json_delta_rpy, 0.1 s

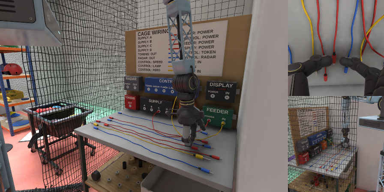R 674 25 29, 14 -7 -99, 81 58 7, 15, tips 0 -20 158, 30 125 157, 0 18 160, -30 125 156. Base. Camera 228 -479 390, 38 90 -22, 92 -39 0

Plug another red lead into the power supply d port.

{"arm": {"position": {"x": 0.8, "y": 0.4, "z": -7.2}}}
